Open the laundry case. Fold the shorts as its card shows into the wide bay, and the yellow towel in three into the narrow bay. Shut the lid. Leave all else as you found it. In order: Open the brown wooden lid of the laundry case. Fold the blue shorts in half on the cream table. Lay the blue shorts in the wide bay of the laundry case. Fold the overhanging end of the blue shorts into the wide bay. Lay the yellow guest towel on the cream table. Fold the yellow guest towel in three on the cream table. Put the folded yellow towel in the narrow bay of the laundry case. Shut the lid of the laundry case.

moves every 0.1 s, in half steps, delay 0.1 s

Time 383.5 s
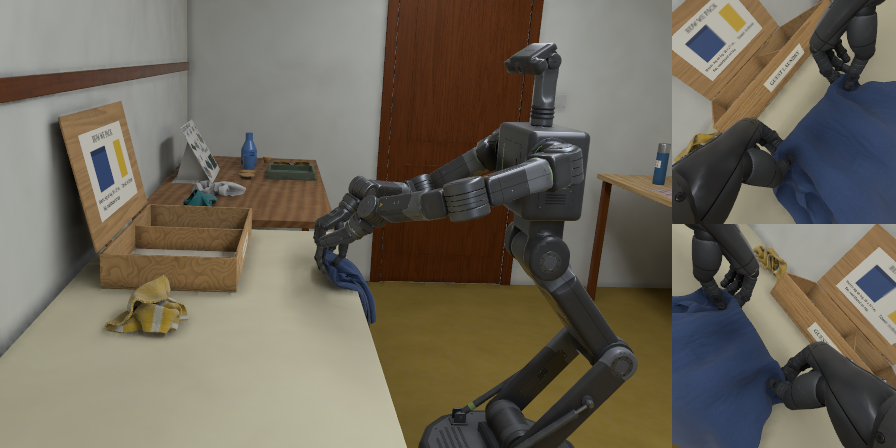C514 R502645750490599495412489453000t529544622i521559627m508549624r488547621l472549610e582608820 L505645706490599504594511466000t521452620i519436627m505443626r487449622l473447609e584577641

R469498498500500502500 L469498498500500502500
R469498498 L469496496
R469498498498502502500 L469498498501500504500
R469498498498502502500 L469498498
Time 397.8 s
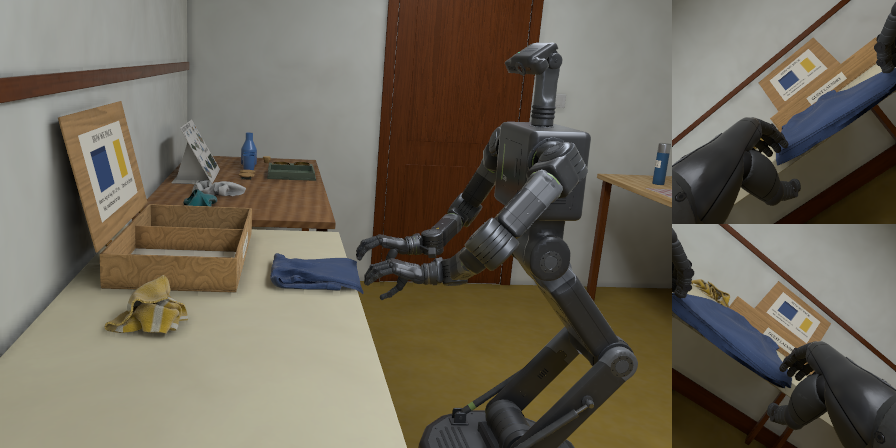C514 R536657761431571488430430487050t515514624i521579626m504579625r487580622l472582609e623627839 L540657705429571502571571498050t515485624i521421625m504421625r487420622l472418609e600602634

R488498500 L488500500
R488498500 L488500500
R488498500 L488498498
R488498500 L490498497
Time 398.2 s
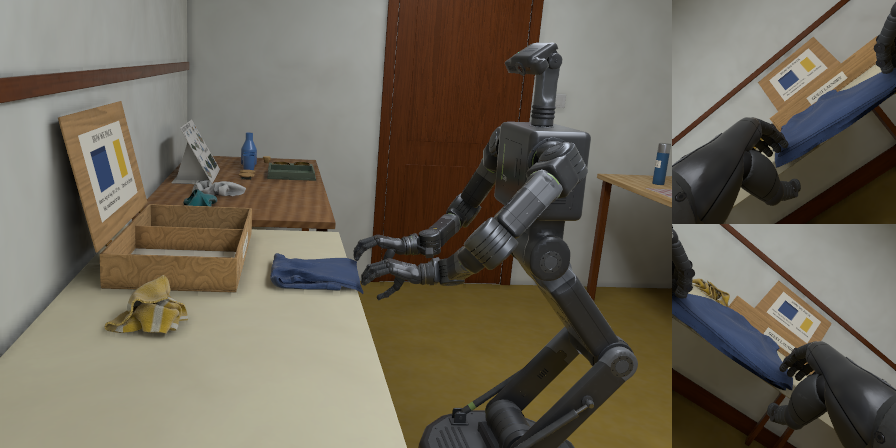C514 R533657761431571487430430488050t515514624i521579626m504579625r487580622l472582609e622627838 L537657705429571502571571498050t515485624i521421625m504421625r487420622l472418609e600602635

R488498500 L490498499
R488498500 L488498500
R490498497 L488498500
R490498497 L490498499
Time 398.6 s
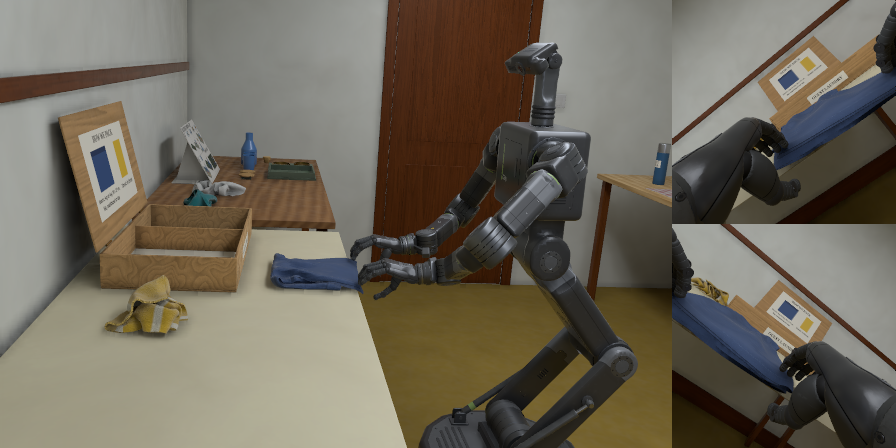C514 R531657761431571488430430487050t515514624i521579626m504579625r487580622l472582609e620627837 L535657704430571502571570498050t515485624i521421625m504421625r487420622l472418609e599602635

R490498499500500502500 L490498499
R488500500e488498498 L488498500e492494503
R488500500 L488498500e490494503
R488498500 L490498499e494496503
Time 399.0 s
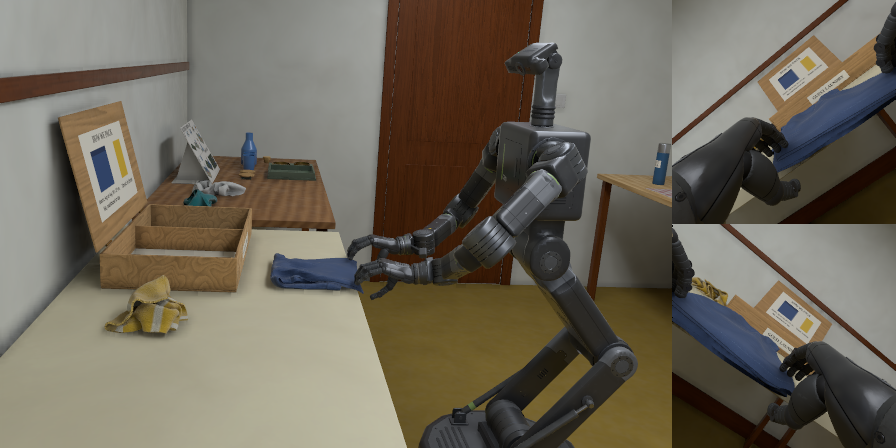C514 R528657760430571488431429487050t515514624i521579626m504579625r487580622l472582609e618627836 L532657704429571502571571498050t515485624i521421625m504421625r487420622l472418609e598601636

R490498499 L490500499e496498503
R490498497 L490498499
R490500499 L490498499
R490498499 L488498500
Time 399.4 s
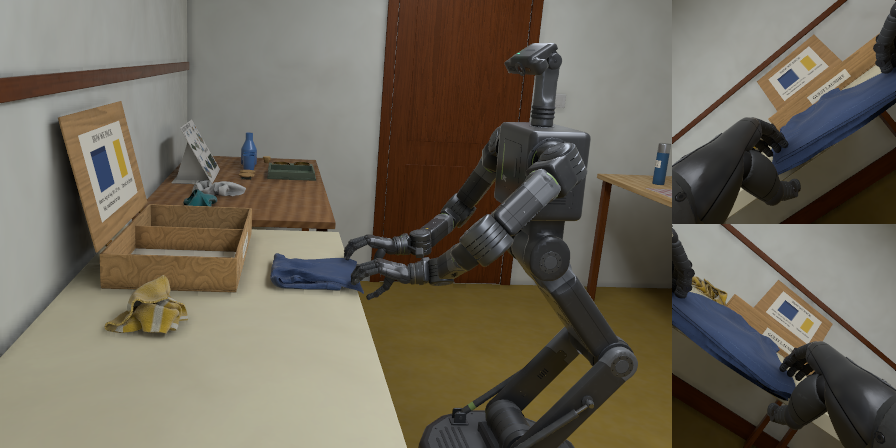C514 R526657760430571488431429487050t515514624i521579626m504579625r487580622l472582609e617627836 L530657704430571502571570498050t515485624i521421625m504421625r487420622l472418609e597600636

R490498499 L488498500
R488498500 L490498499
R490498499 L492498499
hold
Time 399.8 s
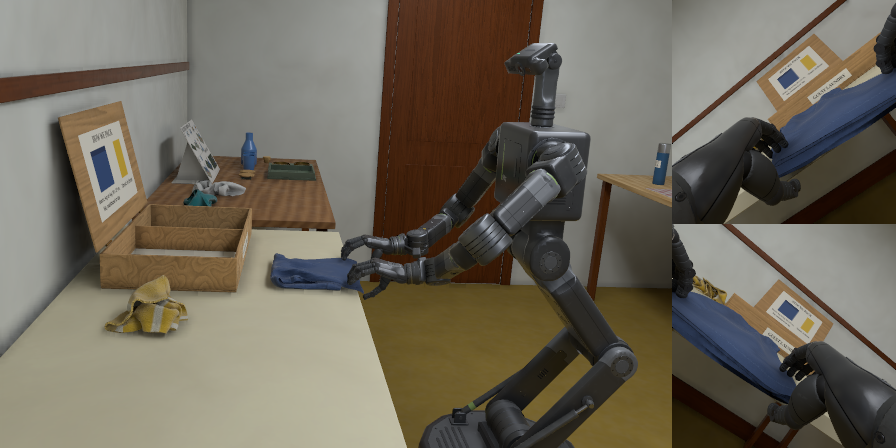C514 R523657760430571488431429487050t515514624i521579626m504579625r487580622l472582609e616627835 L527657704430571502571571498050t515485624i521421625m504421625r487420622l472418609e597600637

hold
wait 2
R502498500
R504498499 L504498499
hold
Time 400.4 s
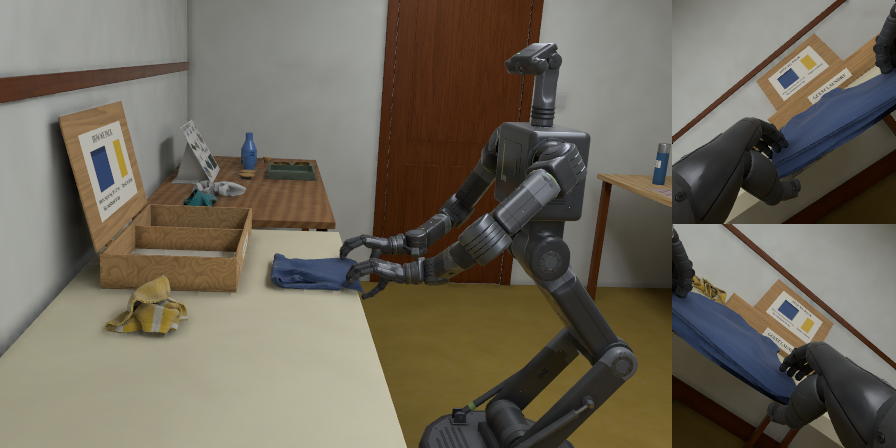C514 R523657760430571488431429487050t515514624i521579626m504579625r487580622l472582609e616627835 L527657704430571502571571498050t515485624i521421625m504421625r487420622l472418609e597600637

hold
hold
Rt500506500i500494500m500495500r500494500l500494500 Lt500494500i500505500m500506500r500506500l500506500
R500498500t500512500i500489500m500489500r500489500l500489500 L500498500t500488500i500511500m500511500r500511500l500512500
Rt500508500i500491500m500491500r500492500l500493500 Lt500495500i500506500m500505500r500506500l500506500
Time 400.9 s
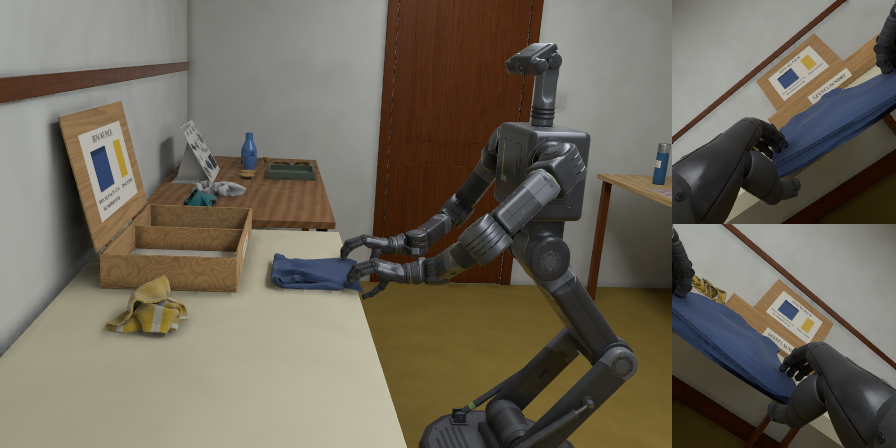C514 R523657760430571488431429487040t515519624i521574626m504575625r487574622l472576609e616627835 L527657704430571502571571498040t515481624i521426625m504426625r487426622l472424609e597600637

R500496500t501512498i500494499m500497499r500495500l500496500 L500498500498500502500t501489498i500505499m500502499r500505500l500504500
Rt503527492i499486496m500494498r500495500l500495500 L500496500t500501500i500502500m500502500l500502500
Rt505540483i499479493m501490496 Lt500498500i500504500m500505500r500504500l500504500
Ri499481494m501489497r500496500l500495500 Lt500500501
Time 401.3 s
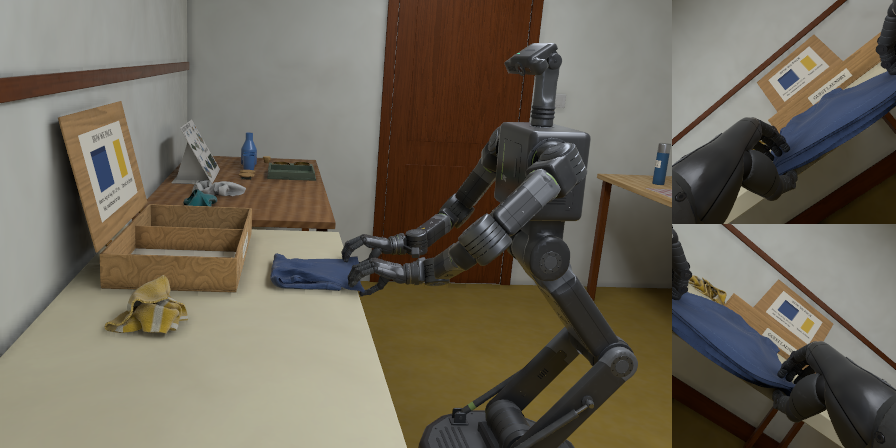C514 R523656760430570488431429487003t517546618i520562623m504565623r487567622l472569609e616627835 L527657704429570502570571497030t515476624i521431625m504430625r487431622l472429609e597600637

R502500502t502515493m500492499r500495500l500495500 Lt500492498i500504499m500502499r500504500l500504500
Rt500507498i500489497m500496500r500495500l500495500 L500498500t502475493i500512497m500506498r500504500l500504500
R500498500t499500501i500492499m500498501r500495500l500496500 Lt504466486i499519494m500509497r500504500l500504500
Rt499496502i501494499r500496500l500497500 L500498500t503476491i499515496l500503500
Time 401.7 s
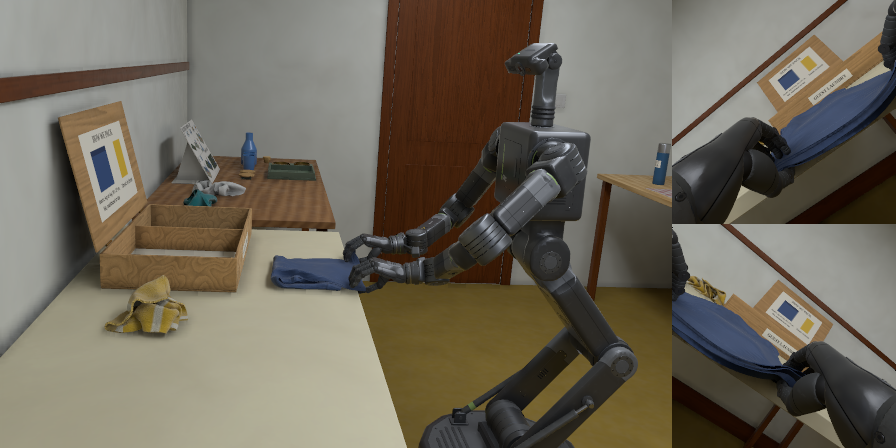C514 R523656760430570488431429487001t517547618i520562624m504562624r487561622l472563609e616627835 L527656704429570502570571497006t516458620i521438624m504436624r487436622l472434609e597600637

R500500500t499494503i500495499l500497500 Lt501490496i500510497m500504499r500504500l500504500
Rt499494503i500497500m500499500r500498500 Lt500499500i500507498m500502500r500504500l500504500
Rt499494502i500499500 Lt499504503i500505500m500501501r500504500
Rt499495502m500500501r500499500l501499500 Lt499509504i500502500m500500501l500502500
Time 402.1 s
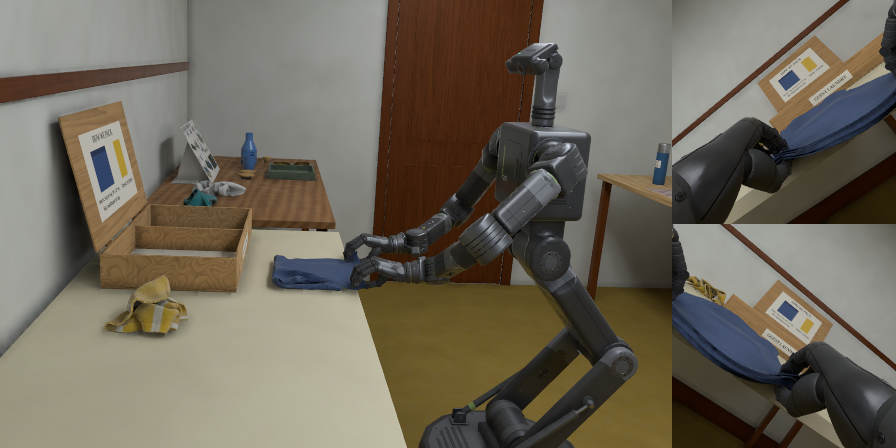C514 R523656760430570488431429487007t516539622i521561625m504562624r487559622l472560609e616627835 L527656704429570502570571498004t517457620i521438624m504437624r487440622l472438609e597600637

Rt499496501r500499500 Lt499506503i500503500m500501501r500502500l500502500
Rt500499501 Lt500501501i500503500m500502500r500502500l500503500
R502500500t501511496i500493498m500497498l500499500 L502500500t500498499i500504499
R504498501t503526489i499485495m500493497 L504500499t500496499i500505499m500503499r500502500
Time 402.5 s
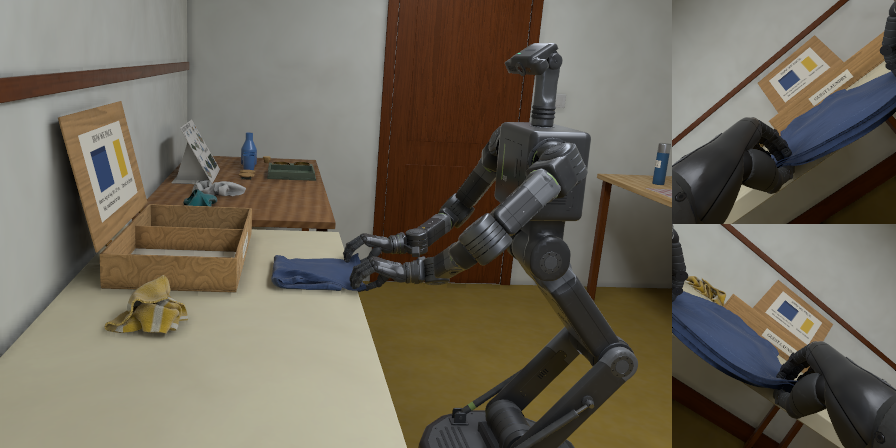C514 R523656760430570488431429487008t516538623i521561625m504561625r487558622l473560609e616627835 L527656704429570502570571497008t516462623i521439625m504438625r487442622l472441609e597600636

R506498501500500498500t504530484i499481493m500491496r500499500 L506500499502502498500t500495498i500506498m500503499l500501500
R506498501i499482493m500492497 L508500499t500495498m500503499
R506498501t504526485i500481492m500491497r500498500l500499500 L508498499500500498500t500494498i500506498
R508496501t504527485i500480492 L508498499t500494498i499507498m500503499
